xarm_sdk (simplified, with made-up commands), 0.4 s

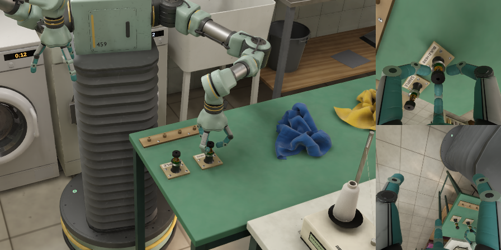R 262 -193 258, 0 0 -100, 0 100 0, 142, tips 0 -82 147, 71 41 147, -71 41 147. L 520 257 66, -1 0 -100, 17 98 0, 34, tips 0 25 133, 22 -12 132, -22 -12 133. Camera 1793 -159 1118, -78 21 -59, 23 97 4
right.set_servo_cartesian([262.4, -193.3, 258.0, -180.0, -0.1, 180.0])
right.set_gripper_position(850)
right.move_thumb(0.0, -81.8, 146.7)
right.move_index(70.7, 40.8, 146.7)
right.move_middle(-70.7, 40.8, 146.7)
left.set_servo_cartesian([519.8, 256.5, 65.7, 180.0, -0.5, 170.0])
left.set_gripper_position(206)
left.move_thumb(0.0, 25.3, 132.6)
left.move_index(21.8, -12.1, 132.2)
left.move_middle(-22.1, -12.3, 132.6)

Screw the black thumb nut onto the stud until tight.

right.set_servo_cartesian([262.3, -193.4, 258.1, -179.9, -0.1, 180.0])
left.set_servo_cartesian([520.7, 256.7, 66.4, 179.7, -0.2, 225.8])
left.set_gripper_position(149)
left.move_thumb(0.0, 20.3, 132.6)
left.move_index(18.3, -10.6, 132.2)
left.move_middle(-18.1, -10.3, 132.6)
